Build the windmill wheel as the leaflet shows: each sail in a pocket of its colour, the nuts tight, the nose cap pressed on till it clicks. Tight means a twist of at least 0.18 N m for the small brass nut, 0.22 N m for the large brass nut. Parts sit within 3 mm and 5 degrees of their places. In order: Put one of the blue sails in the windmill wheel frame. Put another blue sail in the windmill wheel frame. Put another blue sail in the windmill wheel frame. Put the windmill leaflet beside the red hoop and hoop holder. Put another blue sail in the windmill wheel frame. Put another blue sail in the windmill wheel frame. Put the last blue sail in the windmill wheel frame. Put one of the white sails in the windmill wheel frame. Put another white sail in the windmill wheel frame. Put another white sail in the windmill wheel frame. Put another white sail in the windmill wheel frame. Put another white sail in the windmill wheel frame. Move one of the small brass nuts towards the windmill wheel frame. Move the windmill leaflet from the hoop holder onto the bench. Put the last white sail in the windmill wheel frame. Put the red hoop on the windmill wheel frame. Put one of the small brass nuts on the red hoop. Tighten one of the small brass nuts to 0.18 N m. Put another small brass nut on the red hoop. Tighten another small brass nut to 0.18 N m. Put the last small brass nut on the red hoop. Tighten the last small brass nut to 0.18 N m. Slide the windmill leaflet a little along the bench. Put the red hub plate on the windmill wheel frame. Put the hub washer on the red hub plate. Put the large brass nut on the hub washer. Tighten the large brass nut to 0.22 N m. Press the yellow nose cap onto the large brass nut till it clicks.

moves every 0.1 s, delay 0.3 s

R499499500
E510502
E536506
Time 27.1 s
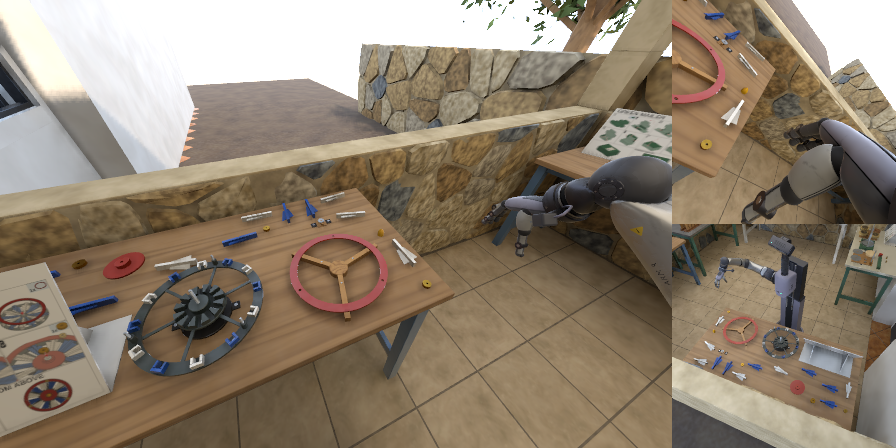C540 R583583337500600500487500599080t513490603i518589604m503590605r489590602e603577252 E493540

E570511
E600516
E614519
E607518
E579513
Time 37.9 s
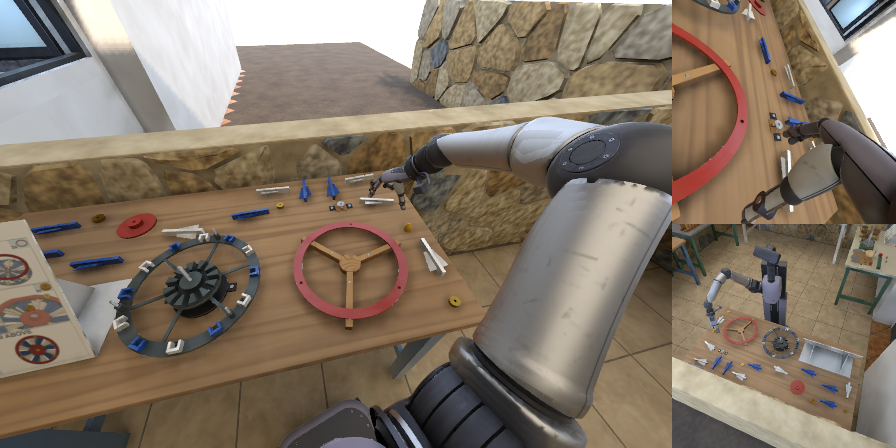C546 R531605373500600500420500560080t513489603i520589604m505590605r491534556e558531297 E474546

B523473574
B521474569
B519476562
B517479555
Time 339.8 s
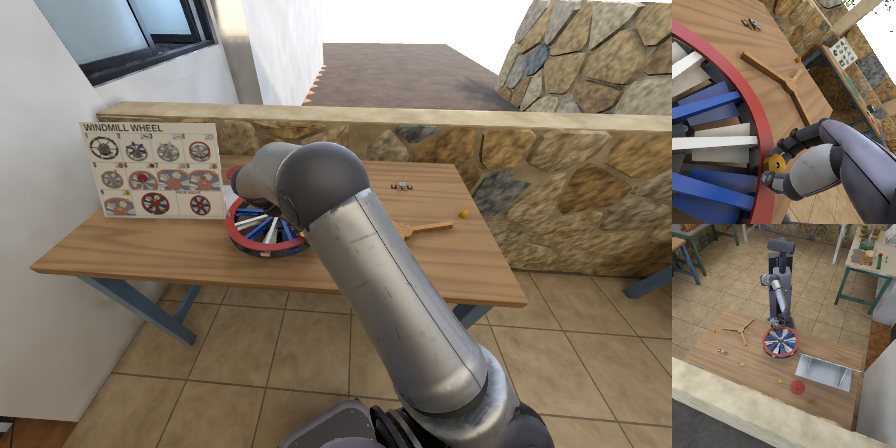C546 R474614349499600500599501489017t514523604i519552605m505553605r492537547e491541297 E474546

hold
hold
hold
Rt500510497i499495498m500495498
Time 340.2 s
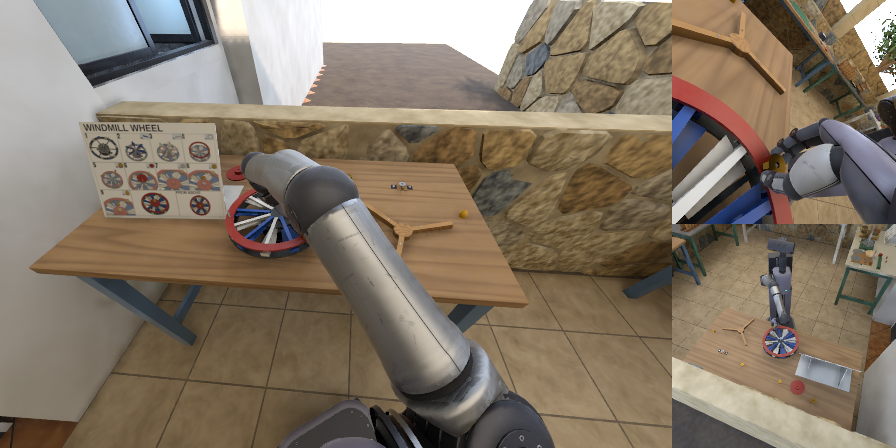C546 R474614349500600500586500449017t514523604i519552605m505553605r492537547e491547301 E474546

Rt500501500i500499500m500499500
Rt500499500i500501500m500501500
R499500499500496500500t500498500i500503500m500503500
R499500499501477500500t500497500i500504500m500504500
R500499500501455500500t499495500i500507500m500507500r500499502
R500498499501438500500t499496500i500506500r500498505e500461471
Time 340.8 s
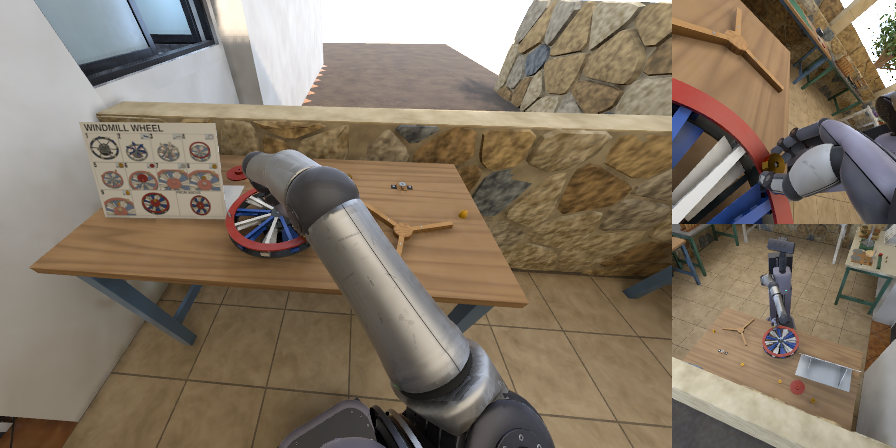C546 R474614349500600500586500448020t515521605i520554606m505554606r492537547e491547301 E474546

R500498499500431500500t499499500i500504500r500498505
R500498499500430500500t499501500i500501500r500499505
R500499499500429500500r500499504e519461472
R500499499500430500500
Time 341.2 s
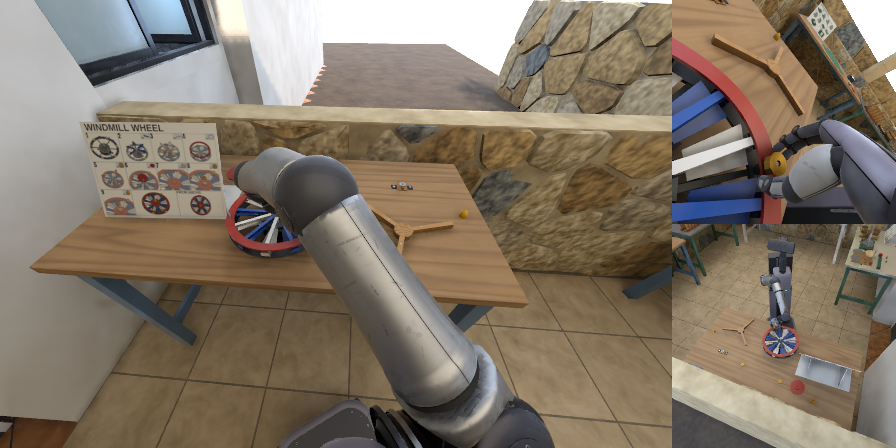C546 R474614349500600500600500504032t514516605i520561606m505561606r492535551e491537294 E474546

R499499499500429500500
R499499499500430500500r500500501e534472486
R499499498500429500500
R499499498500430500500
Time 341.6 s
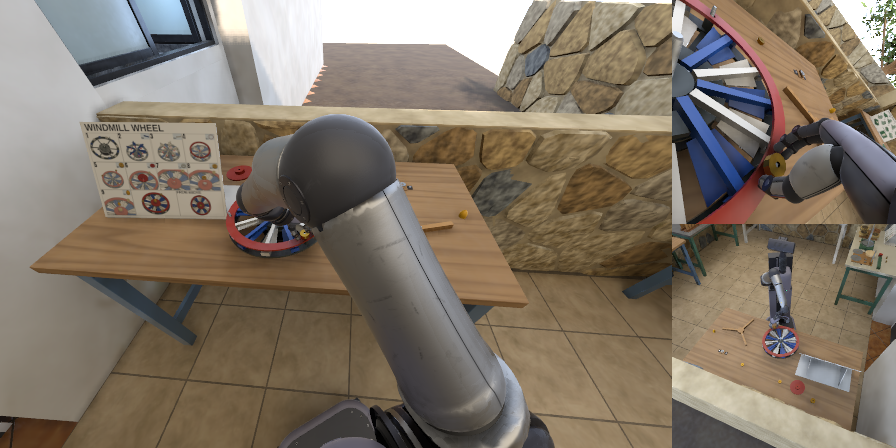C546 R474614350500600500573500568031t513518605i520561606m505561606r492534555e496528287 E474546

R499500497500431501500e546489509
R499500497500437501500
R499500498499444501500
R499500499500450500500
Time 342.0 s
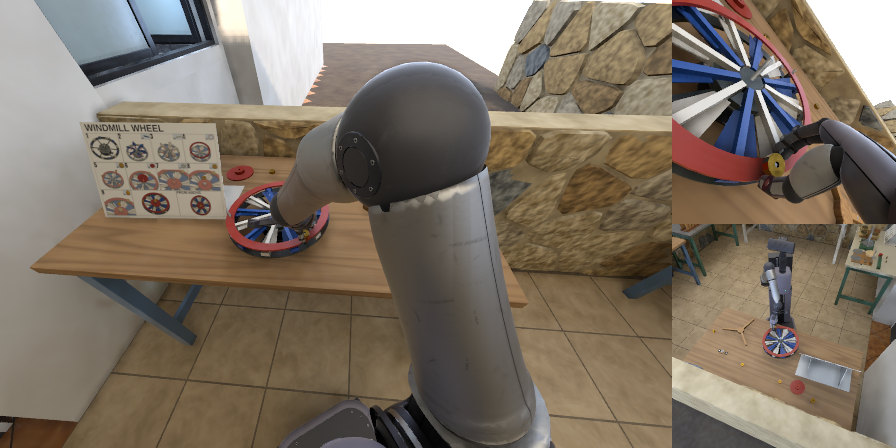C546 R474614350501600500492500600031t513518605i520561606m505561606r492534555e510519284 E474546

R499500500500452500500
R499499501501452500500e598571548
R500499500500451500500
R502498501500449501500
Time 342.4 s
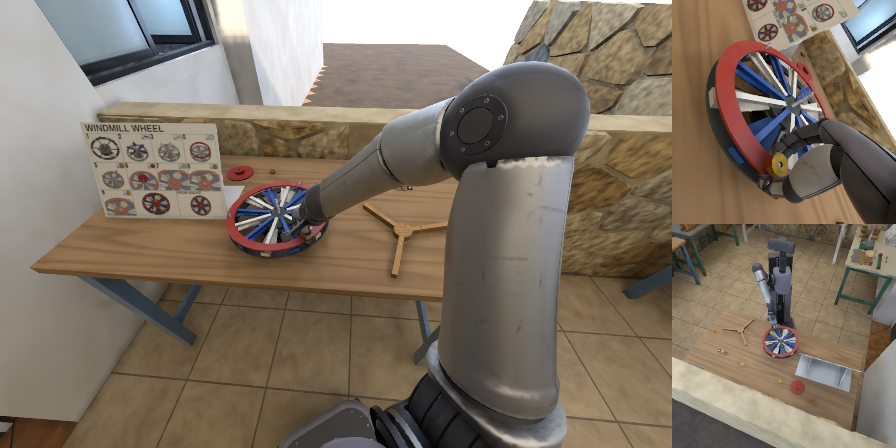C546 R474615349500600499441501581031t513518605i520561606m505561606r492534555e528521292 E474546

R503498500500446501500
R502498500500441501500
R501499500500435501500
R499499499500431501500
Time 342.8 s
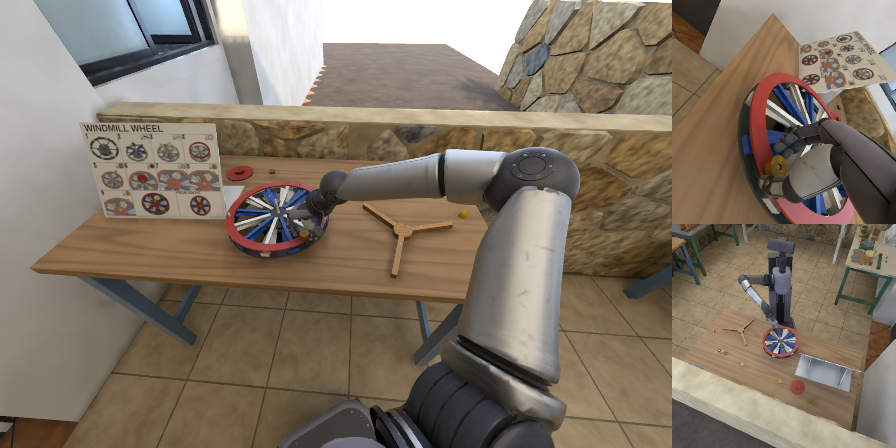C546 R473614349501600499405501531031t513518605i520561606m505561606r492534555e557549308 E474546

R498499498500429502500
R498499498500428502500
R499499498500428501500
R499499498500429500500e433514511
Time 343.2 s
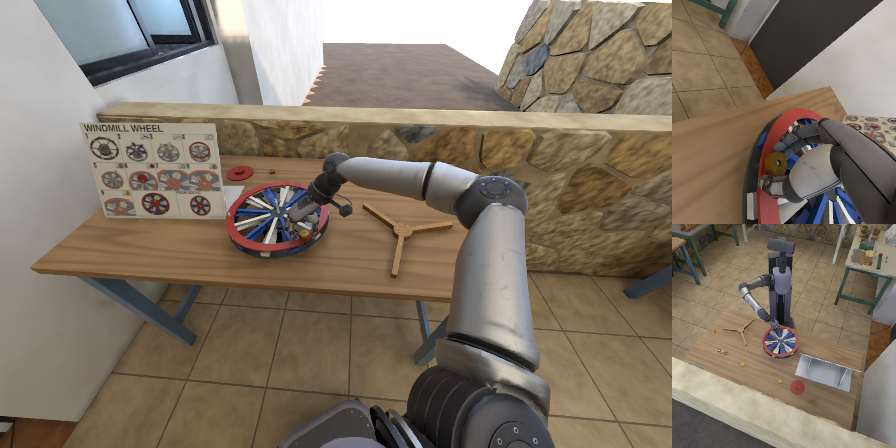C546 R474614349501600500409501458031t513518605i520561606m505561606r492534555e549560315 E474546

R499499498500429500500
R500499498500443499500
R500499498500464499500
hold
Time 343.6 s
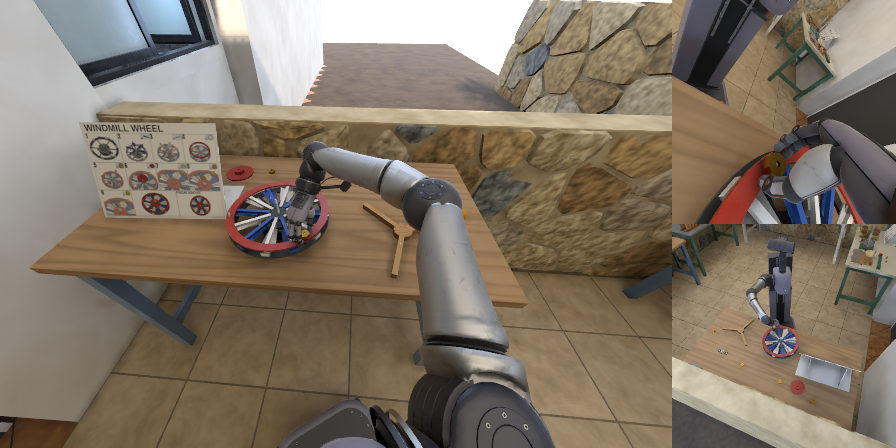C546 R474614349499600500468500405031t513518605i520561606m505561606r492534555e529565319 E474546

hold
hold
hold
Rt499506500i500494500m500494500
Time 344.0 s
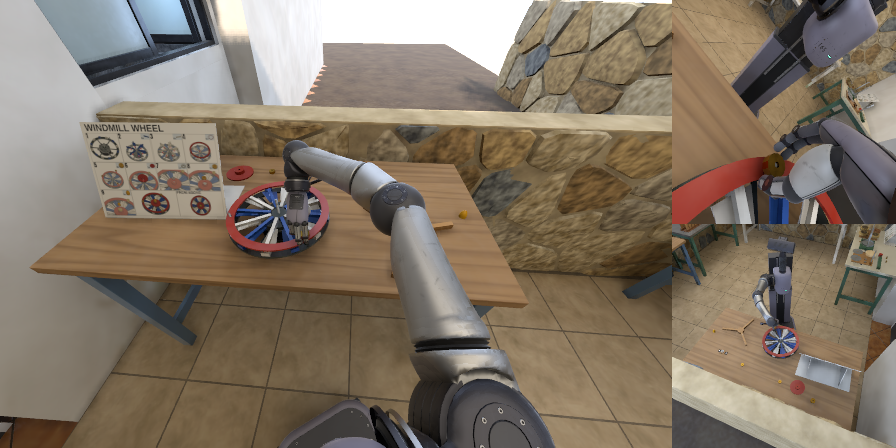C546 R474614349500600499499499400031t513518605i520561606m505561606r492534555e521566319 E474546

hold
Rt500506500i500494500m500494500
Rt500500499i500494500m500494500
Ri500494500m500494500
Rt500505499i500498499m500498499
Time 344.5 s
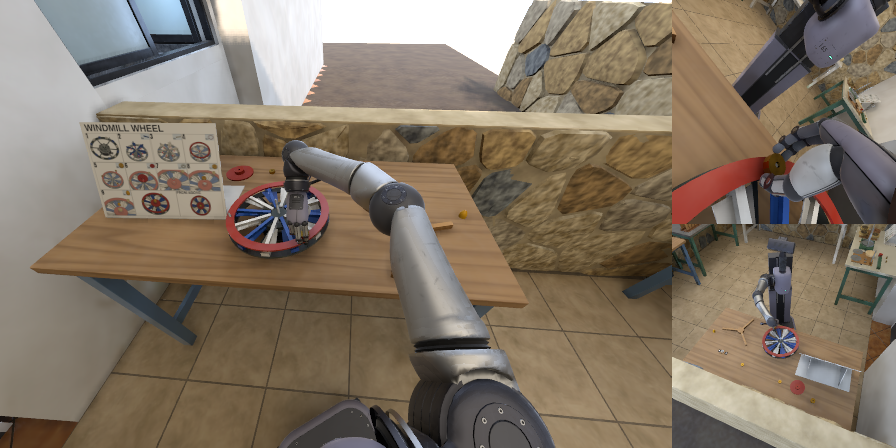C546 R474614349500600500499500400022t512521605i520556606m505556606r492534555e521566319 E474546

Rt501513497i499496498m500497497r500500498
R500499500500504500500t502519495i499494497m500494496
R499499499500522500500t502519494i499492497m500492496r500500497
R499499499501544500500t502518495
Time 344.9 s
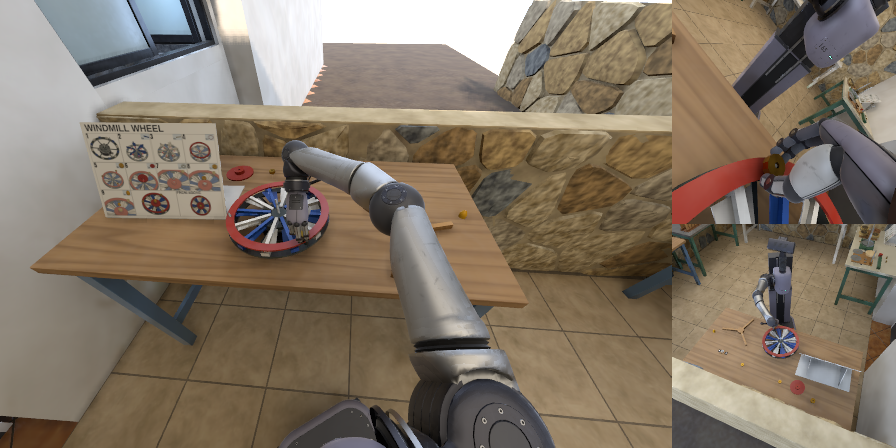C546 R474614349500600500499500400020t512520604i520553606m505553606r492534555e521566319 E474546

R500499498501561500500t502517495i498491497r500500498
R500498498500569500500r500500498e567493494
R500499499499571500500r500500498
R499499499499571501500
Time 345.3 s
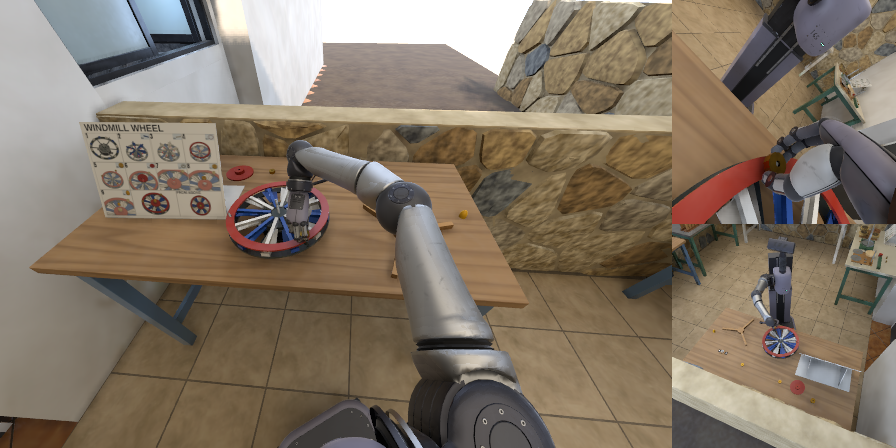C546 R474615349500600501471501404017t512523604i521554605m505553605r492534552e531564319 E474546

R499499499500571501500t504517495r500500498
R499498499500570501500
R499498499500567501500
R499499498500564501500t505517495r500501498
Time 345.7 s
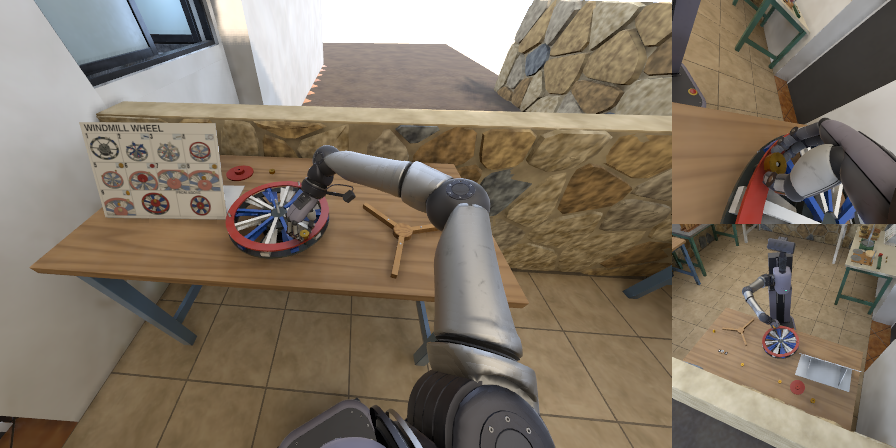C546 R474615349502600500411501454017t511523604i520554605m505553605r492534550e551560315 E474546

R498499498501559501500
R498499498501554501500e460426470
R499499498500550501500
R500499498500549500500m500493498r500501499
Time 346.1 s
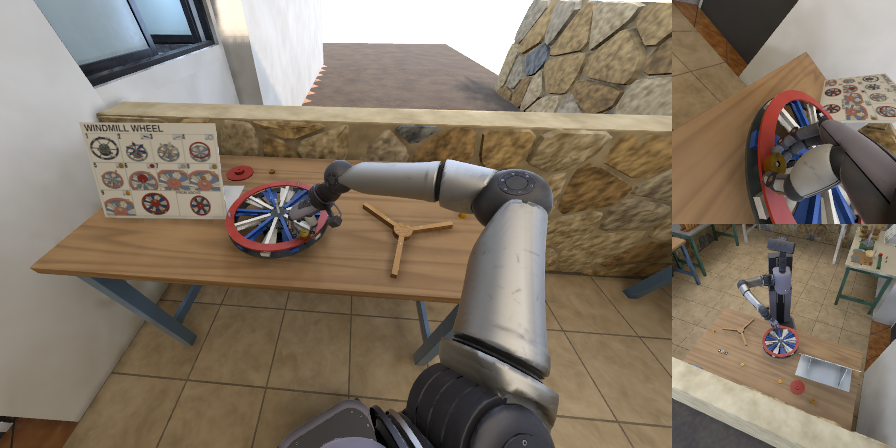C546 R474615349501600499402502520017t511523604i520554605m505553605r492534549e557552309 E474546

R500498499500548499500
R501498499501548499500
R500498499501553499500e403483448
R500498500502561499500t507517495
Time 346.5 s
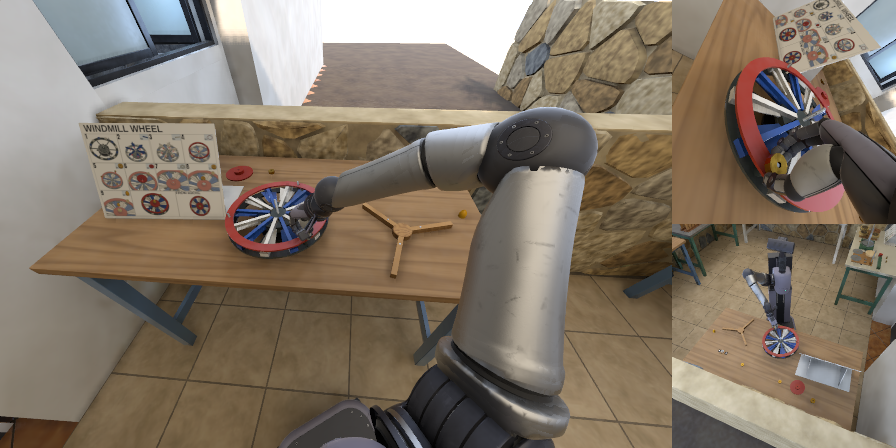C546 R473615349500600498435501576017t510523604i520553605m505554605r492535547e531523294 E474546

R500499500501567499500e439509474
R499499499501570499500e457515492
R499499499501571499500e473519510
R498499498500571499500e483524523
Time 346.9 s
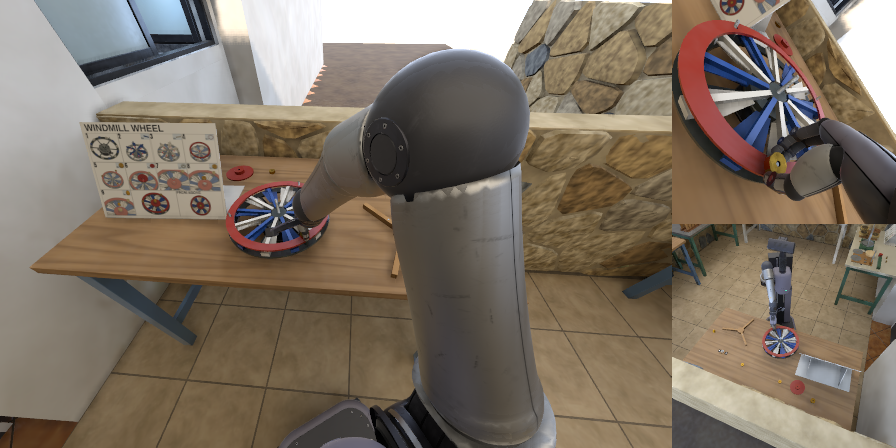C546 R474614350499600498491501600017t512523604i520554605m505553605r492536547e503519280 E474546

R499499499500571499500e483529528
R499499499500571499500
R499499499500571499500e481538529
R498499499499571499500
